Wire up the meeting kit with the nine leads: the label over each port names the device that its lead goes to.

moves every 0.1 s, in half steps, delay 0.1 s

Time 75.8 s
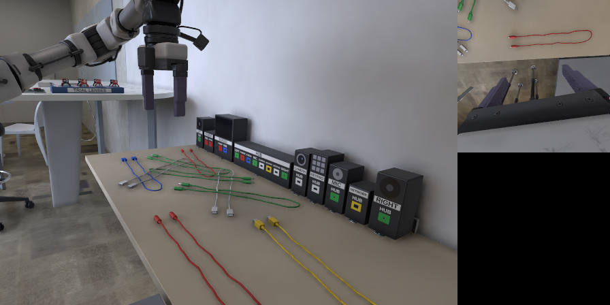C514 R466517401500600500568500426110e408478467

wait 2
R498500497497498502500
R494502490492496502500e495500503
R490502483486494504500e490498506
R487502478480490505500e486500508
R485500470474486508500e485502511
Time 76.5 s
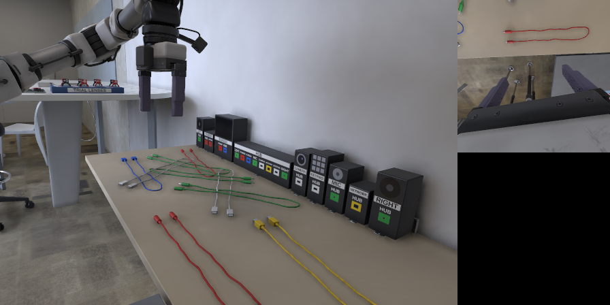C514 R464517398498600491571495430110e406478468

R482496462471482510500e480502514
R481490455466478513500e478500513
R478484450459474517500e472502516
R480474449454468520500e469502518
R484462445450464522500e465502520
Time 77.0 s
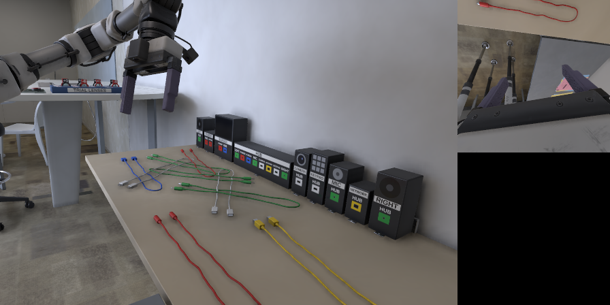C514 R459514386492590457586485451110e400478472

R491450445447458524500e463504519
R499438450444452530500e458504520
R510424457439448535500e454502520
R521412469435444540500e452504521
R538404485434440545500e449506520
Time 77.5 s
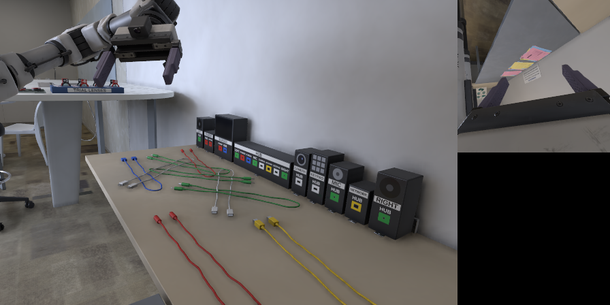C514 R460497373500554416600498499110e389478477

R553400508431436549500e448508518
R567400533429434553500e445506516
R578408559427432558500e442504515
R587422586427430561500e441506514
R589440613424430565500e440506512
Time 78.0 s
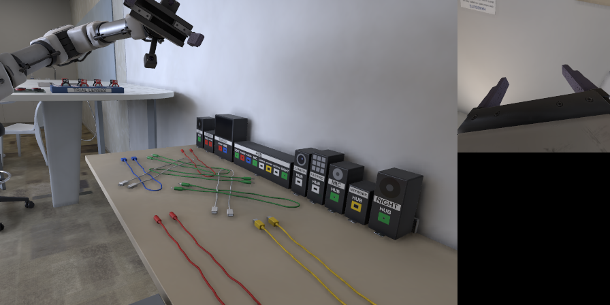C514 R478472384542505410572558537110e375479480

R583464635422432568500e439508510
R569486647418436570500e440508507
R551504648412442572500e441510506
R526514637405452571500
R506518622397462569500
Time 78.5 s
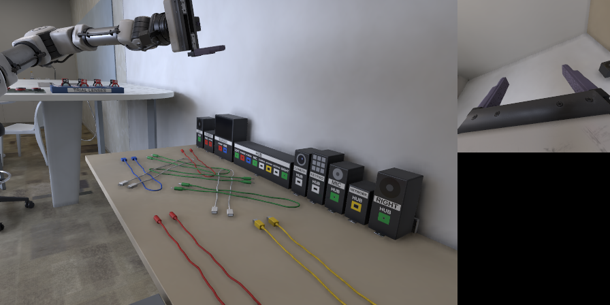C514 R493469421586492449505600492110e359480482

R491520604389470564500
R485526590389474560500
R484544583397472557500
R484570581413468562500
R482598577438464564500e475494493
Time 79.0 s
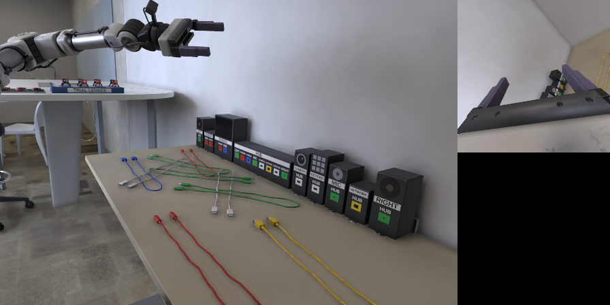C514 R490479446597510477475543413110e346483482

R477614569464466565500e488494495
R470616556481472562500e495490496
R462606545492478558500
R454594536494484554500
R447584528495486551500
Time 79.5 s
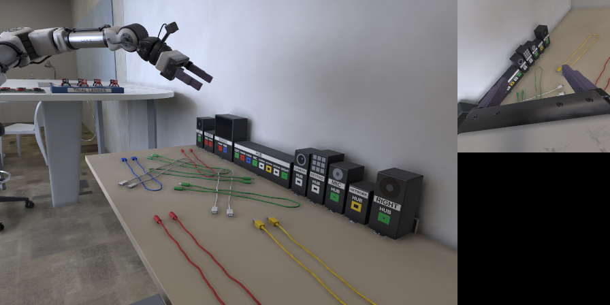C514 R481507460583556493484512402110e344480480

R446572522495488547500
R448558514496492541500
R450546510497494534500
R456538507496494530500
R464528505496496525500
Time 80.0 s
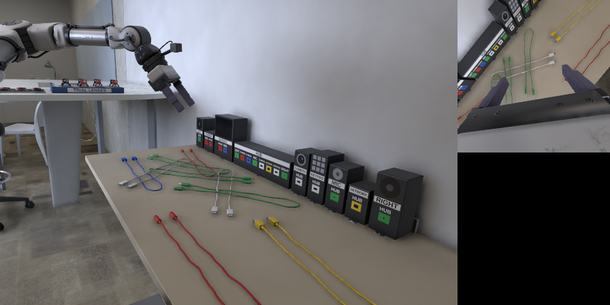C514 R468522464559581496490503401110e344476479

R471520503497498518500
R479514500498498513500
R488508500
R497502499499500503500
hold
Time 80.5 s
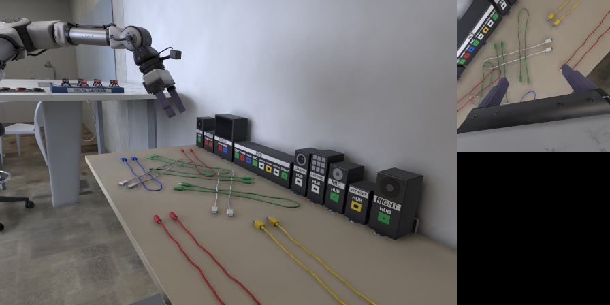C514 R463526464550586495491500400110e344475478

hold
R504500502500500500460
R521502520500500500460e523530516
R544508539500500500460e543546526
R567522560e565544525
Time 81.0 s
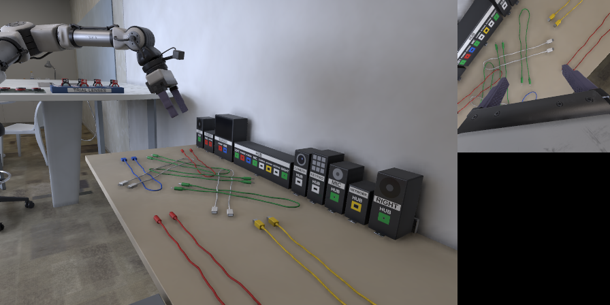C514 R468526468550587495491500400110e349481481

R583534575e578536519
R588548581502500499460e581540516
R586562580502500499460e583546512
R582574577502500499460e581554508
R579578577502500499468e578558503
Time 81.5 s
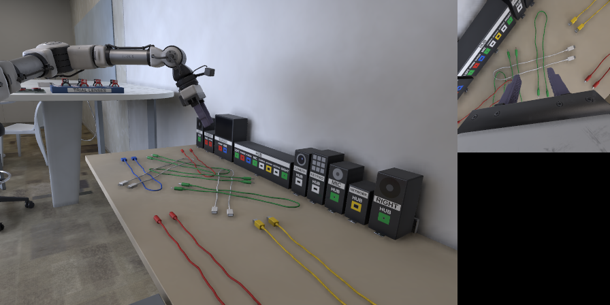C514 R489540488549587494490499401040e371493485

R577580573e584560498
R576582571e585562490
R576586571e588562481
R574588568e597560472
R563590556
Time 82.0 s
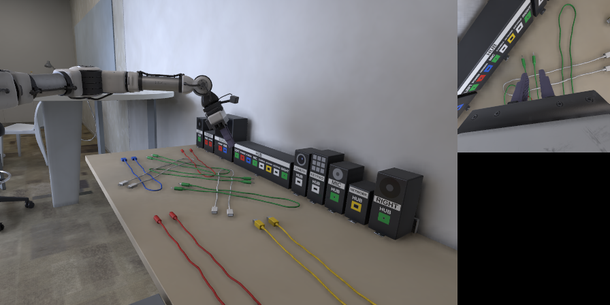C514 R509562507549587494490499401022e395509481

R549588541
R530570524
R515546510
R505520504
hold
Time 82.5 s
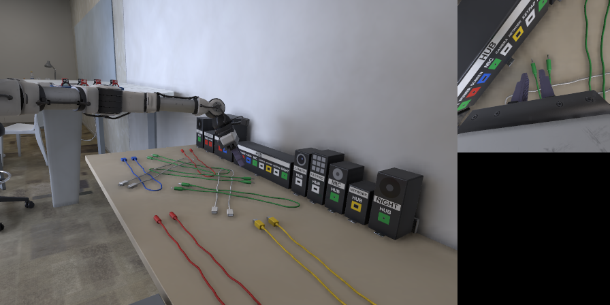C514 R516578512549587495490500401022e406519476

hold
hold
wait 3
R507510500
R513522499500498500500
R518536499
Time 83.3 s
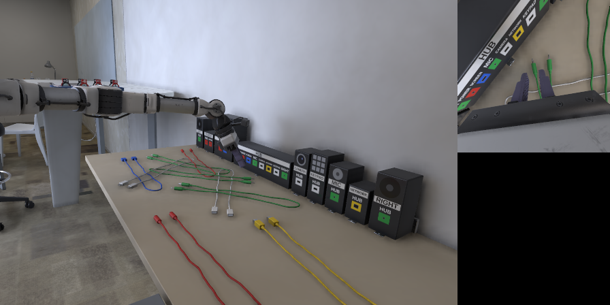C514 R517579512549587495490500400022e408521474

R516542500501498497500
R512542500
R507532500
R504524500
R503516501
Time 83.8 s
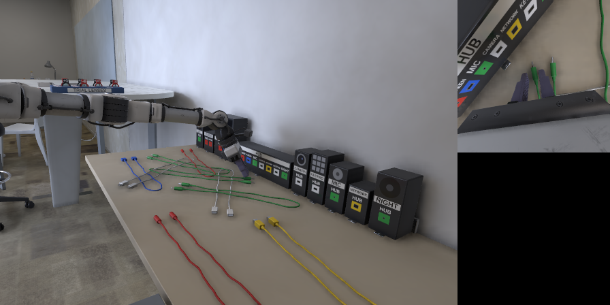C514 R520589512550586496492500400022e412526471

R502508499
hold
hold
hold
R500500500500500500478
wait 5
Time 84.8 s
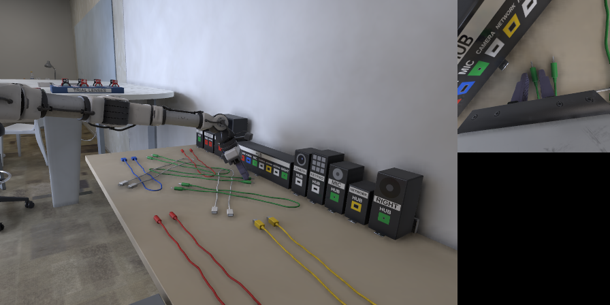C514 R520591512550586496492500400022e413527470

hold
hold
hold
hold
R496486498e492484509
R492462493
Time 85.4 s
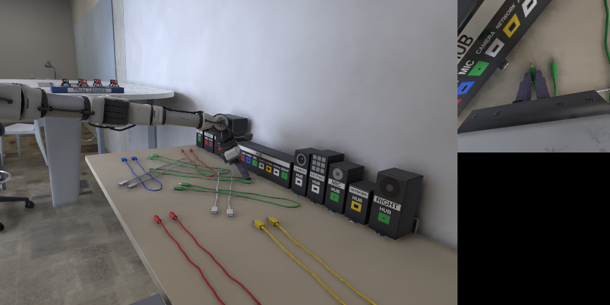C514 R520590512550586496492500400011e412526471

R482436492500496500500
R471422489500490500500
R457422490500480500500
R441434495500470500500
R419452500497462499500e404432537
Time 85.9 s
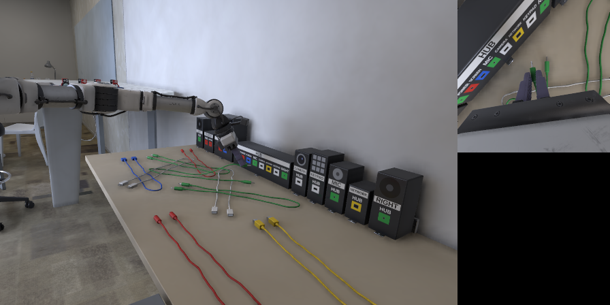C514 R513573510551586502502501400011e395513481

R397470502497456499500e391428531
R379484503500450500500e388428521
R374494506500448500500e393436511
R372500507500448500500e402442502
R372502507500448500500e405450495
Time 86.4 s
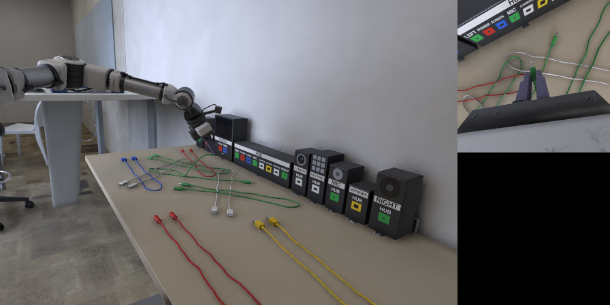C514 R484567511547585523544501410011e367495486

R377502507500456500500e416460491
R390502506500468500500e420470489
R412504505500482500500e431482489
R442502504498492501500e451490491
R469502502e474494494
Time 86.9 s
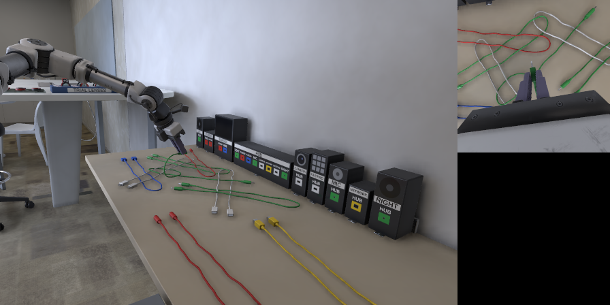C514 R456568511539585536568500427011e348488483

hold
R498500501
hold
hold
B504501498
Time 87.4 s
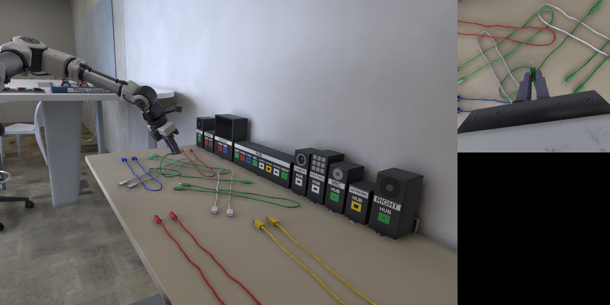C514 R454568512538585536568500427011e347488483

B514503492
B529505483
B543507475
B554508470
B559509467
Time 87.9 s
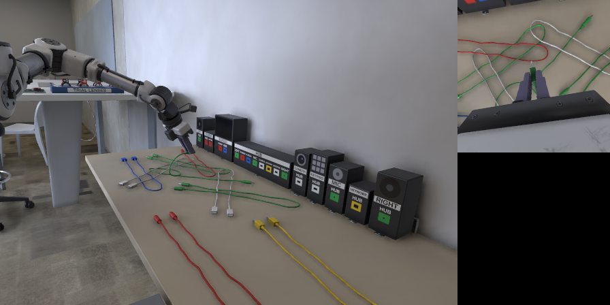C514 R474567515541585533563500422011e365488494

B558509466
B553508469
B544507475
B531505482
B515503491
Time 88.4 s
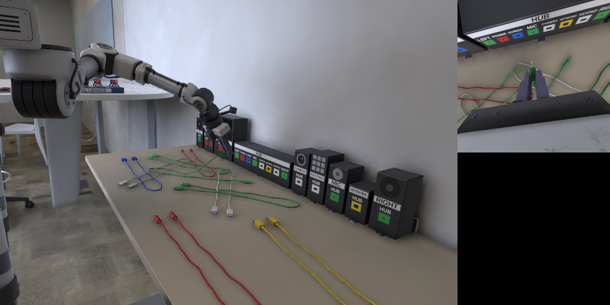C514 R507568519543585529555500416011e396488508

hold
hold
hold
hold
hold
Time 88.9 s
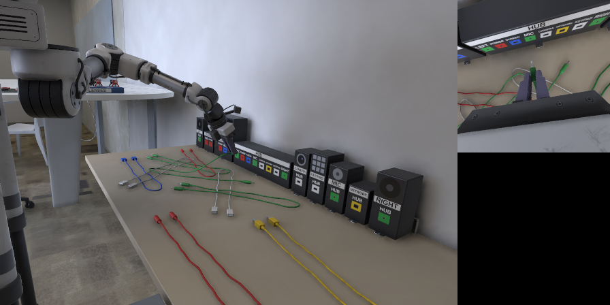C514 R507568518544585529555500416011e397488509

hold
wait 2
R504504502
R508510507
R519530517
R530548524
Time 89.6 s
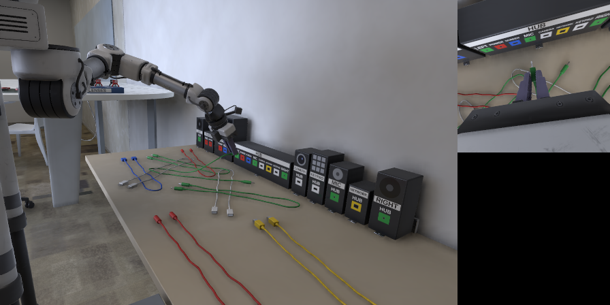C514 R509569519544585529555500416011e399490509

R538554526
R541546527e541536504
R533534520e535524501
R521520513e523518500
R510510506e507508500
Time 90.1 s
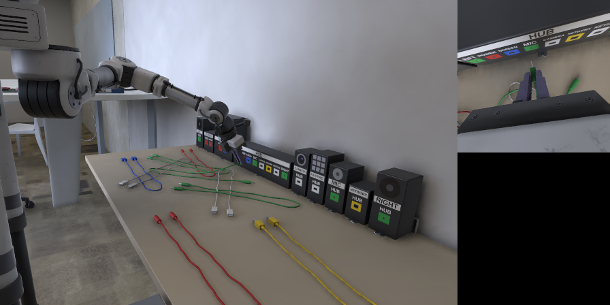C514 R517581526544585529555500416011e408499510

hold
hold
hold
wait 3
R503498501
R507498500
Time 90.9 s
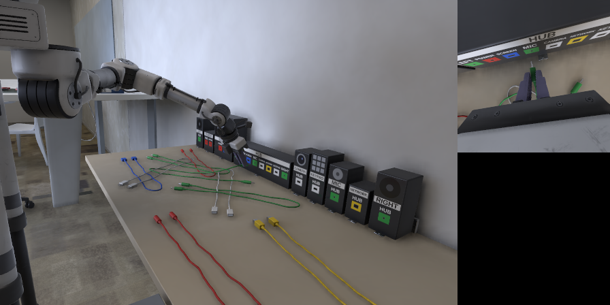C514 R518581526544585529555500416011e409499510

R511496498
R512496497502500499500
R512496500
R509498504
R508500507
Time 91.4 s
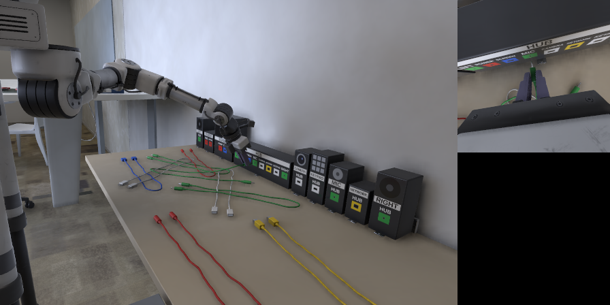C514 R521580526544585529555501416011e411500510

R510500506
R510500506
R510500506
R511500507
R511500507
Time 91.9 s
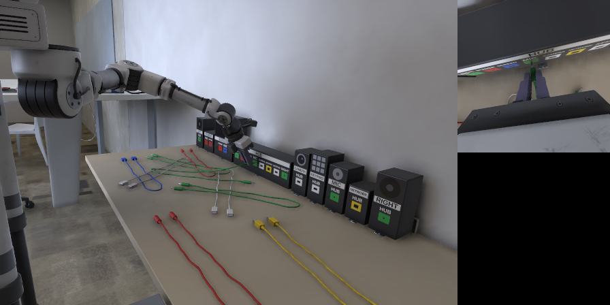C514 R524581528544585529555500416011e413501510

R511500507
R511500507
R511500507
R515500510e512500497
R518500511e512502497
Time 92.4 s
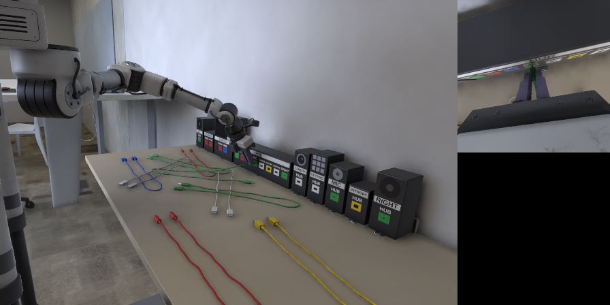C514 R525581529543586529555500416011e415501509

R519500512e512502497
R519500512
R522500515
R501502502501500497500
hold
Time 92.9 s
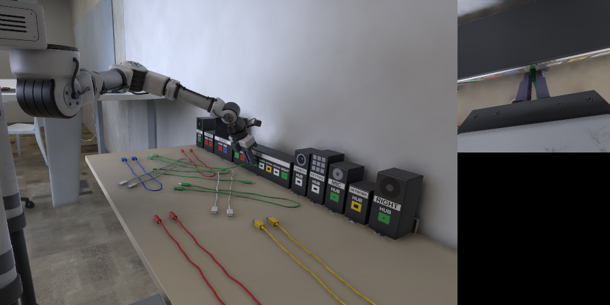C514 R526581530542586528555500416011e416501509

hold
hold
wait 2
R497500499501500497500
R496500498
R495500496
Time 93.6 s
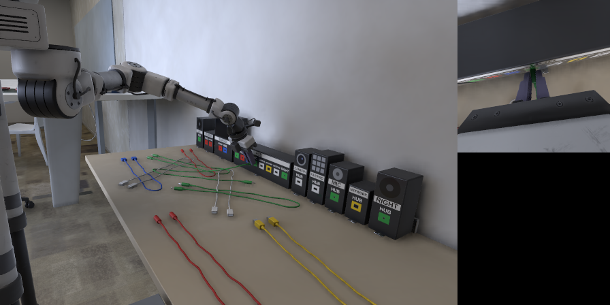C514 R526581530544585529555500416011e415502510

hold
hold
R500498500500500500500
hold
hold
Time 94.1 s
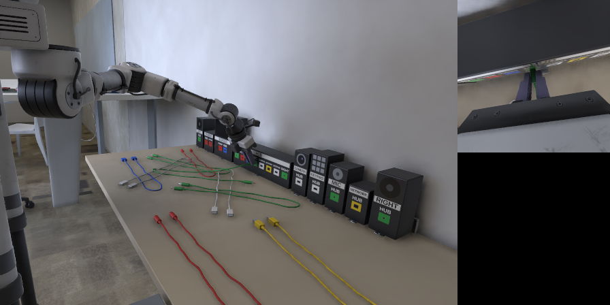C514 R526581530544585529555500416011e415502510

hold
R500498500500500500511
hold
hold
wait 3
R494494497
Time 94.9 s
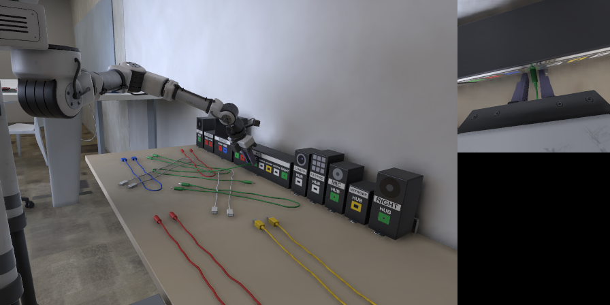C514 R526580530544585529555500416022e415502510

R482474489
R475454480501510502500
R471448470499530503500e454464501
R473458458499546503500e448476502
R473478442497558502500e449496504
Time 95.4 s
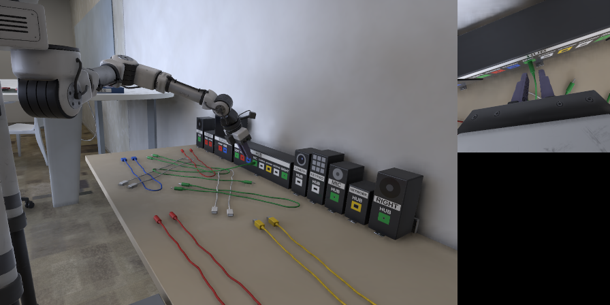C514 R520570523548585521538501408022e406495510

R472498428498564504500e455514505
R475512424499564503500e465530507
R478520427499560503500e478534506
R484528440499550503500e487538505
R491532457498536501500e498532504
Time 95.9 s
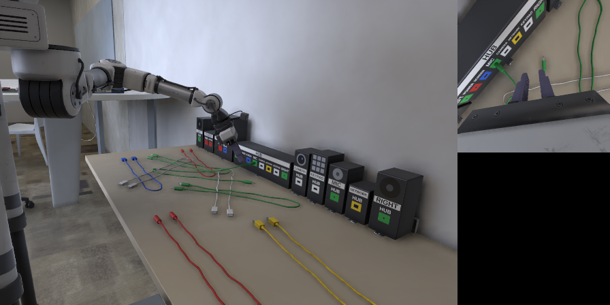C514 R514573505549587493486501401022e398502511

R497532479500518500500e504524502
R500526493
hold
hold
hold
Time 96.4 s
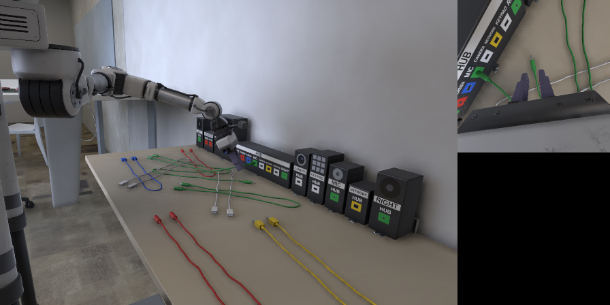C514 R514578502549587490478501402022e398505512

R500500500
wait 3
R511510498
R521520497
R528532496498498501500
R529538497498496501500
R521540497
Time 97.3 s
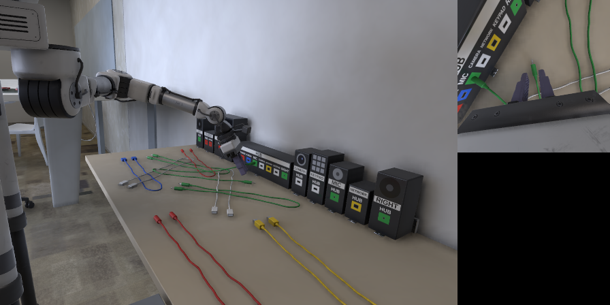C514 R519584502548587489479500402022e404510512

R511536498e513518499
R504526500e509508499
R503518501
hold
hold
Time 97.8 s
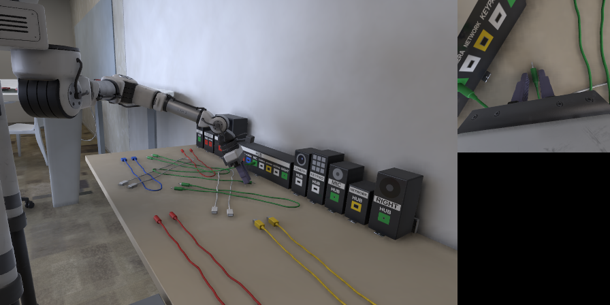C514 R521591502548587490480500402022e407513511

R500500500
hold
R500500500500500500479
hold
hold
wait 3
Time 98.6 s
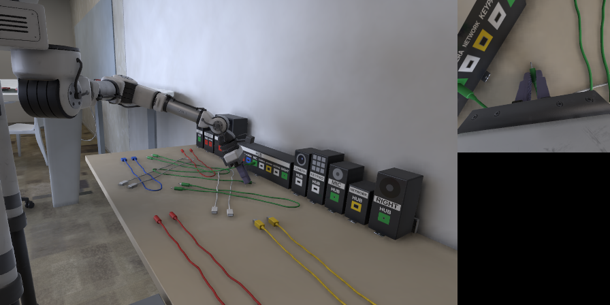C514 R521591502548587490480500402011e407513511

R500496500
R500472500
R502444499
R503420494500498500500e495450499
R510410485500492500500e498442497
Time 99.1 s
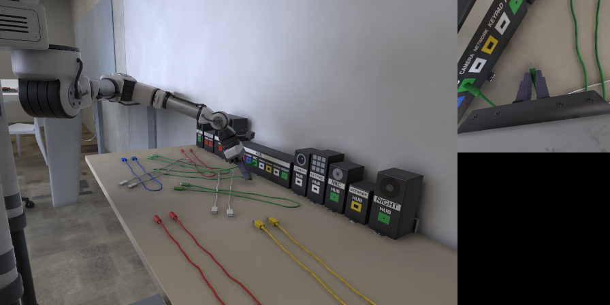C514 R521583501549587490480500402011e406507511

R521420465500484500500e518438492
R535440440500476500500e539440487
R551464417500468500500e569442479
R561480402500462500500e591450470
R565494393501458497500e603464463
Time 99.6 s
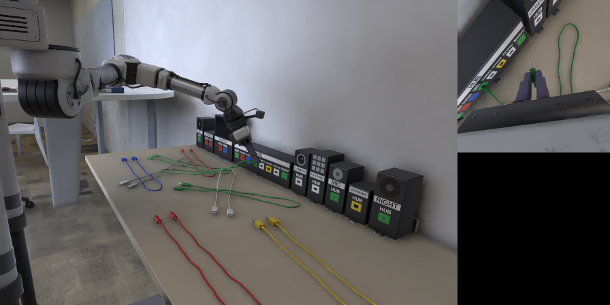C514 R530567487550587500500500400011e419492507

R565500393501458497500e613482455
R563506394501458497500e618498448
R564510396500458500500e621506437
R567516396500458500500e621516425
R572518401501460497500e618522413
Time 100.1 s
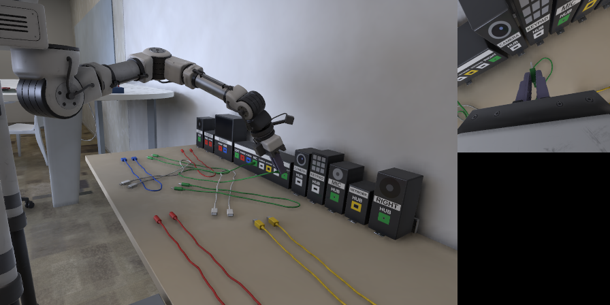C514 R547568459547586519537500407011e450491492

R573524414501470497500e602528413
R573532435502482499500e582538422
R569542472500490500500e557548444
R561548502e536546463
R545540518499500498500e518532480
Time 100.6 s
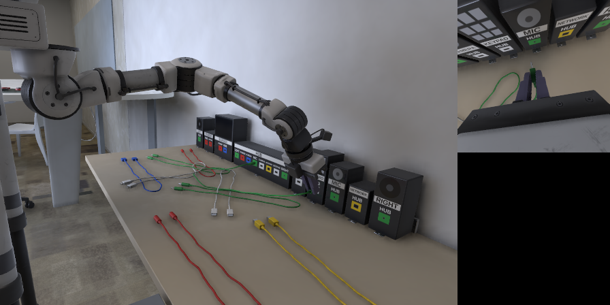C514 R566577443542586529555501417011e470501473

R528526516
R513512511
hold
hold
hold
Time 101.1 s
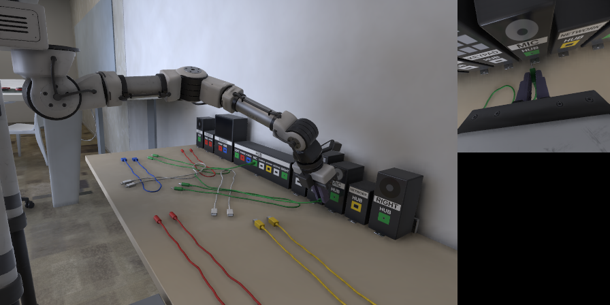C514 R571581446543586528555500416011e472504472

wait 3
R502500499
R508498498
R511498496500502500500
R511498498
R511500503
